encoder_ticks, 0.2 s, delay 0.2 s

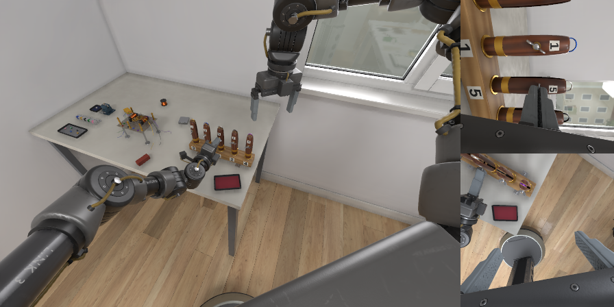R joints 129 33 -127 98 -72 29 149, 538 -310 1133, 0 0 -100, 0 -100 0, 110. L joints 71 -14 -146 47 33 -33 -171, 695 -174 913, 75 -65 -10, -9 -26 96, 2. Torso joints 780. Camera 125 -27 1475, 64 -23 -74, -34 -94 0
3513,2428,601,3167,1229,2381,3745,110,2861,1894,384,2582,2429,1668,107,2,780

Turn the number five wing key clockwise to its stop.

3513,2428,601,3167,1229,2381,3745,110,2862,1895,386,2584,2427,1673,112,35,780
